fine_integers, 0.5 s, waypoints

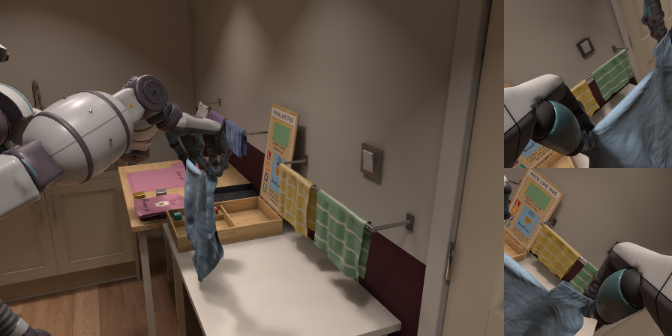R 722 -222 1219, 22 8 -97, 87 44 23, 0, tips 16 51 153, 27 65 155, 6 67 155. L 664 19 1173, 19 -14 -97, -97 14 -20, 0, tips 21 -49 154, 29 -67 156, 6 -63 154. Base. Camera 693 -1215 1543, 12 94 -31, 99 -13 -1
72174,-22249,121896,15639,25381,2760,0,1559,5093,15319,2688,6478,15535,603,6669,15548,66426,1903,117252,-19976,23322,-3510,0,2122,-4852,15446,2912,-6675,15590,596,-6297,15433,0,0,0

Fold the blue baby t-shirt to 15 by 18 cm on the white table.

68781,-23208,119102,15648,25962,1526,0,2531,8191,14050,2827,4263,14535,680,5476,14962,63092,571,113350,-19099,24665,-2689,0,2515,-8201,14014,2867,-4308,14555,664,-5396,14980,10,-5,2
